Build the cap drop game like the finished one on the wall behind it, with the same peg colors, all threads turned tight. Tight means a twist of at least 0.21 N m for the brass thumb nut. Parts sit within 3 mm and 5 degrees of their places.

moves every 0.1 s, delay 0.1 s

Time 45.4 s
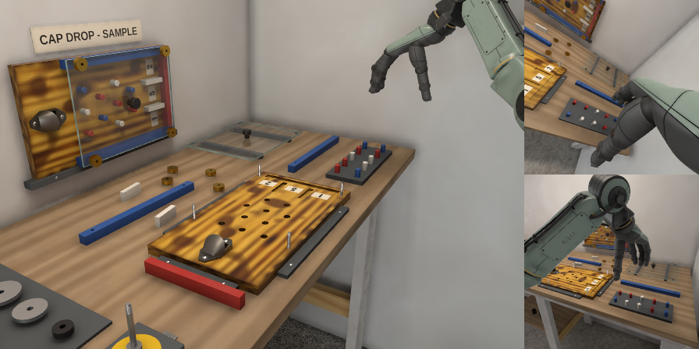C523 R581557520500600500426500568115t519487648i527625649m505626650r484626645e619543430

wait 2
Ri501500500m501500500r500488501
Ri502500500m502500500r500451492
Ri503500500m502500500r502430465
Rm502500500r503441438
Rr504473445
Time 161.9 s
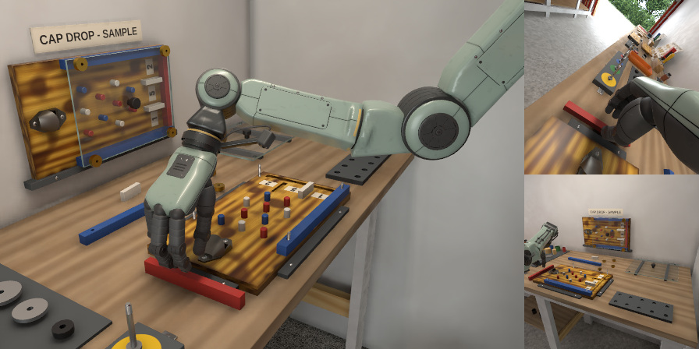C523 R468597400500600500450500414027t520533649i531580649m508579650r486549579e564548420

R496515492
R498511498
R500507500
R501503500
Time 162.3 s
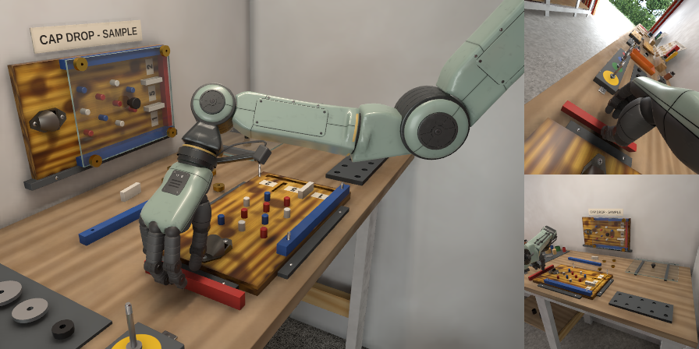C523 R466603397500600500450500414027t520533649i531580649m508579650r486549579e563548419

R499501497
R497501494
R495501492
R495500492
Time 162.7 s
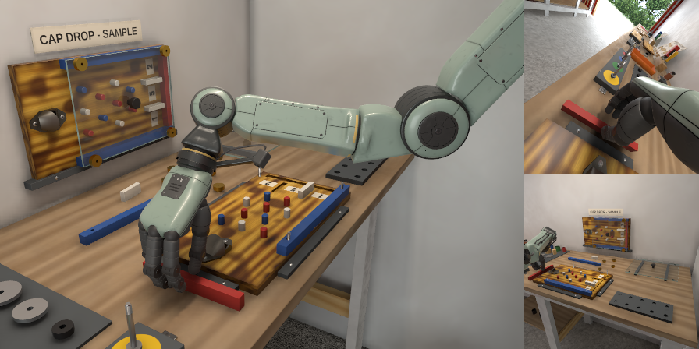C523 R466604396500600500450500414028t520533649i531580649m508579650r486549579e562547418

R496500492
R497500493
R498499497
R500498500
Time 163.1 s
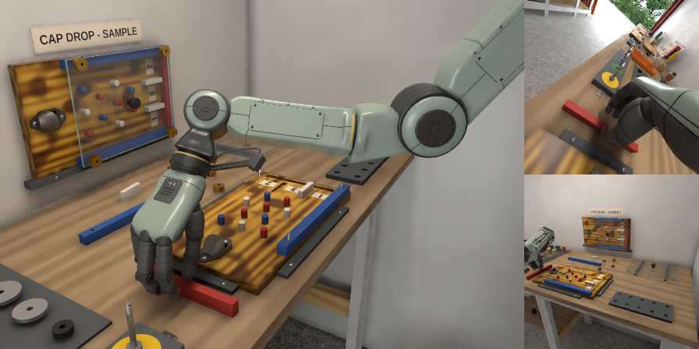C523 R464604393500600501450501414028t520532649i531580649m508579650r486549579e561546417

R502497505
R504496507
R504497505
R502499502
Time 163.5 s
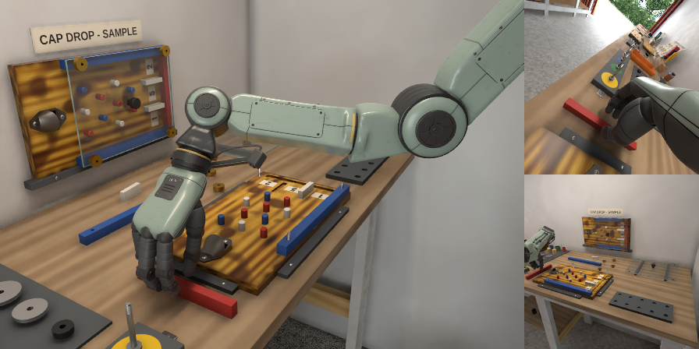C523 R465602394500600500450500414028t520533649i531580649m508579650r486549579e562547417

hold
hold
R500507501
R501512501500501500500
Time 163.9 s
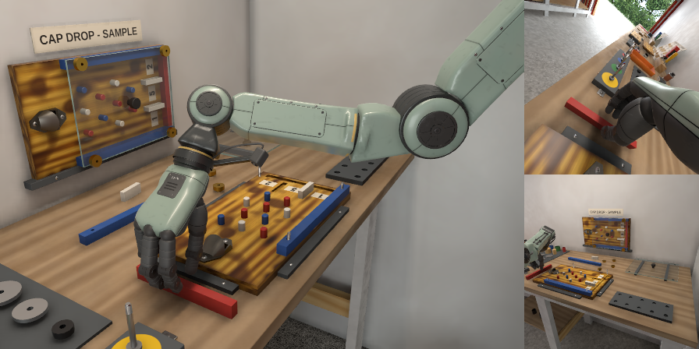C523 R465602394500600500450500414028t520533649i531580649m508579650r486549579e562547418

R502511501
R501508500500501500500t500502500m500499500
R500505500t500505500i500497500m500496500
hold
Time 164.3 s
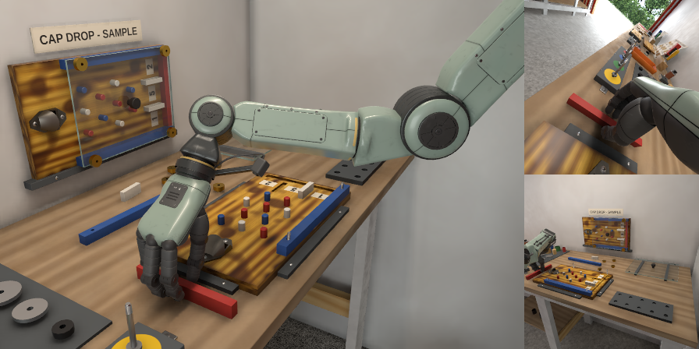C523 R466607395500600500448500414027t520533649i531580649m508579650r486549579e562547418

Rt500504500i500497500m500496500
Rt500504500i500497500m500496500
Rt500504500i500497500m500496500
Rt500504500i500497500m500496500
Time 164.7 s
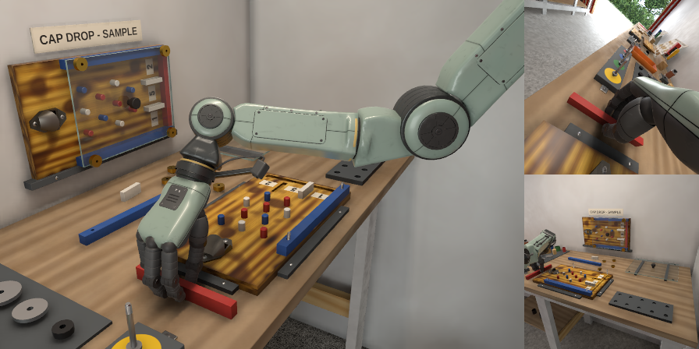C523 R465607395500600500448500414018t520538649i531576649m508574650r486549579e562547418

Rt500499500i500497500m500501500
Ri500497501m500501500
Ri500496501
Rt500505499i500500499m500497500
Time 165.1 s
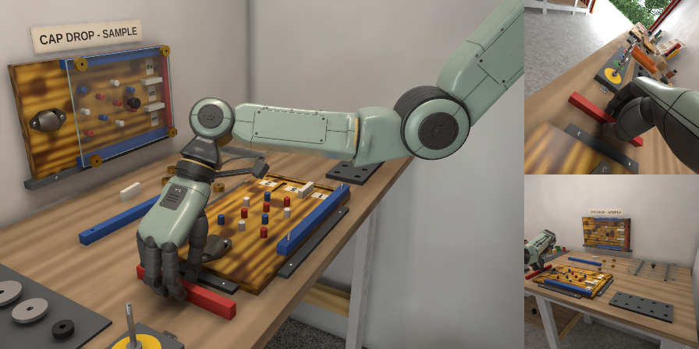C523 R465607395500600500448500414015t520539649i531573650m508573650r486549579e562547418

R500498500t500512497i499498498m500495498r500500497
R500489500t501517495i499496497m500493497
R501477501i499494498m500493497r500500496
R503469504500502500500i499493498r500500497
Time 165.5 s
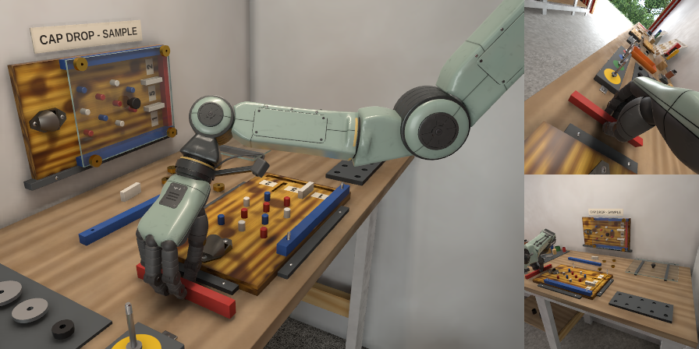C523 R465605395500600500448500414012t520542648i530573649m508572650r486549577e563548418

R505467508500505500500t501513496r500500497
R507473513500511500500m499492497r500500497
R509483516500516499500r500501497
R511492518499518499500
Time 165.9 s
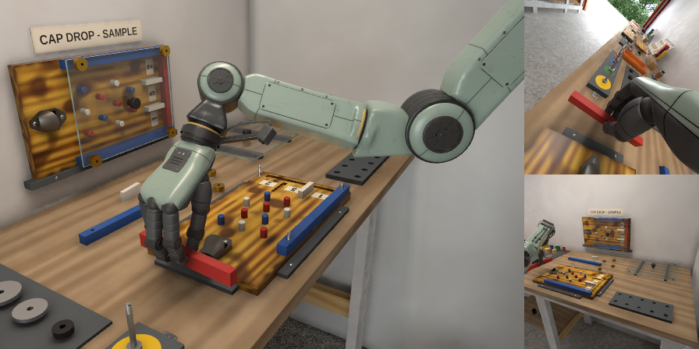C523 R467592398499600500441500419011t520542648i530572649m508572650r486549573e566550418

R511495520500518500500r500501497
R511497520500518500500
R511498520500518499500i499494498r500501497
R511500521500519499500
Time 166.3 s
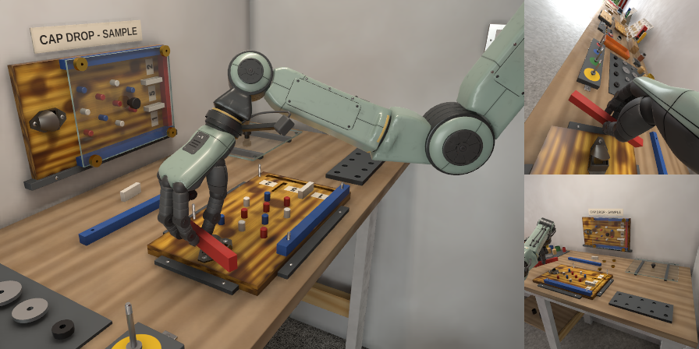C523 R472589407500600500421500439011t520542648i530572649m508572650r486550570e575555419

R511500521501519500500
R512500520501518500500r500501499
R512500520501518500500
R511500520500518500500
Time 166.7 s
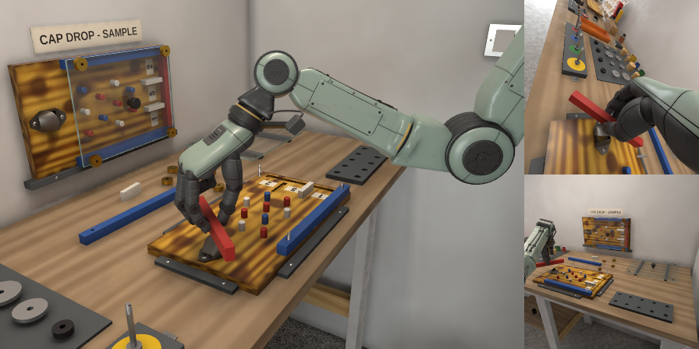C523 R477589416500600500407500464011t520542648i530572649m508572650r486551568e584559419

R511500520500518500500
R511500521501518499500
R512500520501518499500
R512500520500519500500
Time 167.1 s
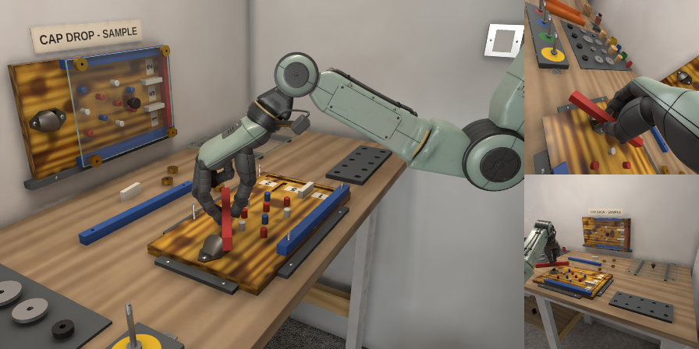C523 R482589425500600500400500491011t520542648i530572649m508572650r486551567e591562419

R511500520500519500500
R511500520501518500500
R511500521501518499500
R511499521501518499500
